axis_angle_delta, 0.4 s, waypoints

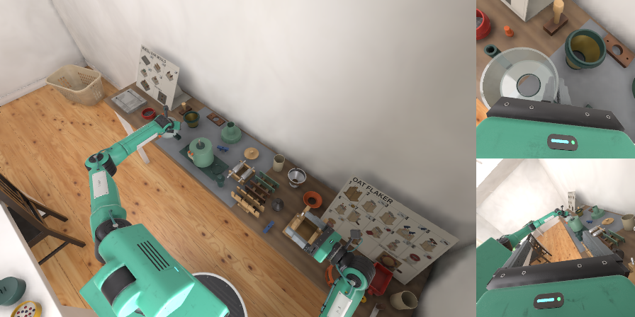R 477 -190 395, 17 98 -7, 89 -19 -42, 110. L 709 713 81, 56 30 -77, 48 -88 0, 7. Base. Camera 133 -212 1158, 46 36 -81, 60 -80 -1

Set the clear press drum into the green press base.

right position: -0.1 -0.1 0.0; rotation: 0.67 -0.73 -0.12 0.1
left position: -0.3 -5.5 10.7; rotation: 0.10 0.06 0.99 0.5; gripper: 0.0
